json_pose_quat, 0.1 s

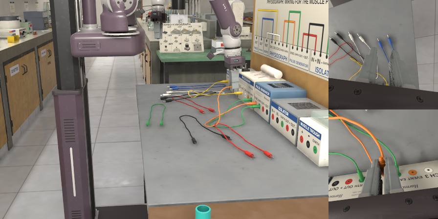R 510 -41 890, 10 -1 -100, -1 100 -1, 11. L 241 470 1047, -1 -19 -98, 42 89 -17, 24. Base. Camera 93 -1497 1217, 8 96 -28, 100 -9 -1
{"right": {"position": [0.510, -0.041, 0.890], "rotation": [0.050, -0.003, 0.999, -0.003], "gripper": 0.011}, "left": {"position": [0.241, 0.470, 1.047], "rotation": [0.013, 0.215, 0.972, -0.092], "gripper": 0.024}, "base": [0.000, 0.000, 0.000]}

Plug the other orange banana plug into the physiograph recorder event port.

{"right": {"position": [0.521, 0.014, 0.860], "rotation": [0.052, -0.003, 0.999, 0.003], "gripper": 0.000}}
